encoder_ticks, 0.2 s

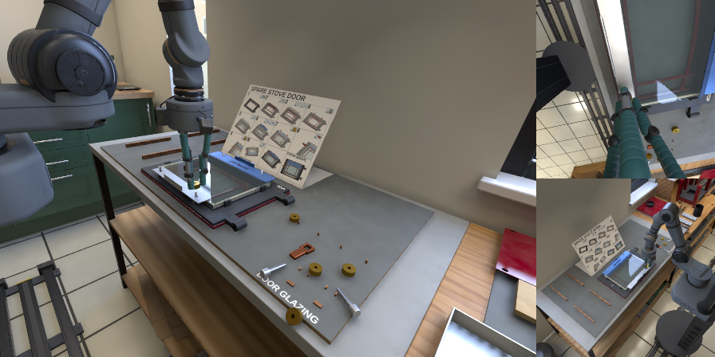R joints 10 -18 20 146 -6 15 -115, 433 5 88, 0 -1 -100, 85 53 0, 23. Torso joints 788. Base. Camera 123 -526 385, 67 61 -43, 69 -72 7
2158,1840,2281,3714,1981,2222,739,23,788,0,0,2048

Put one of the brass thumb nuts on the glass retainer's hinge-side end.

2192,1793,2290,3714,1979,2209,760,0,788,0,0,2048
